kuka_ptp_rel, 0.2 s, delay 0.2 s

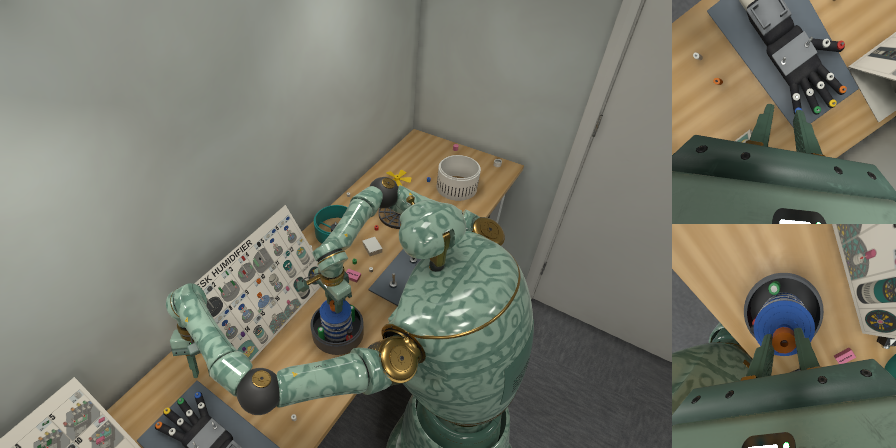R joints 127 -11 -87 90 -106 108 -8, 383 133 146, 1 0 -100, 96 -27 1, 29. L joints 141 60 -119 79 151 -143 22, 519 502 165, -22 25 -94, 74 67 1, 28. Torso joints 170. Base. Camera -170 737 1251, 47 -54 -69, -79 -61 -6

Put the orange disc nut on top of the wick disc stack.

R: PTP_REL {A1 -1.14, A2 -0.01, A3 0.99, A4 0.11, A5 -1.93, A6 1.81, A7 23.43}
R: GRIP(19.1)
L: PTP_REL {A1 0.05, A2 0.00, A3 -0.03, A4 0.05, A5 0.04, A6 -0.02, A7 0.06}
